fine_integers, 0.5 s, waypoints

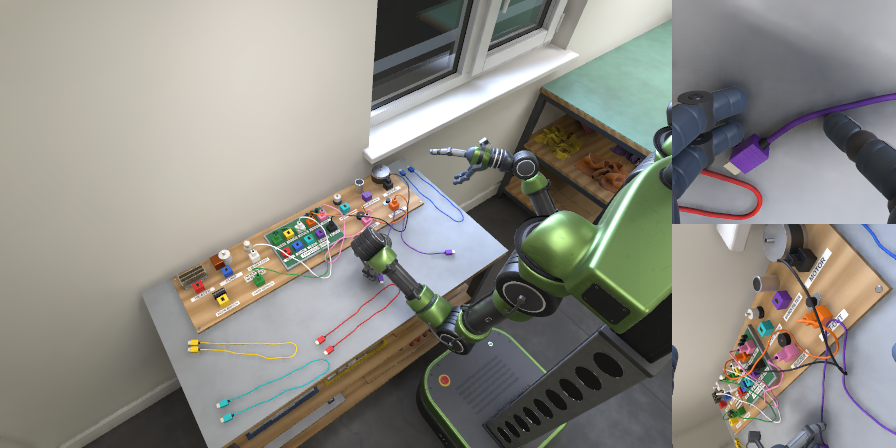R 564 -69 1026, 68 37 -63, -44 -47 -76, 126, tips 0 -75 146, 12 74 146, -12 74 146. L 482 269 817, 0 0 -100, 35 -94 0, 47, tips 0 33 146, 12 -30 147, -12 -32 147. Base. Camera -43 768 1995, 51 -33 -79, -57 -82 -2
56383,-6886,102569,-21219,9861,-6659,12610,0,-7534,14554,1151,7354,14644,-1151,7415,14648,48171,26864,81693,-30907,-5604,63,4685,0,3303,14566,1151,-2984,14654,-1152,-3199,14665,0,0,0

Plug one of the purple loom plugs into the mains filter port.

56391,-6872,102583,-21222,9860,-6661,12610,0,-7542,14549,1151,7377,14633,-1151,7380,14620,48144,26901,86882,-31034,-6289,-812,3633,0,2695,14570,1151,-2488,14656,-1151,-2498,14700,1,6,0
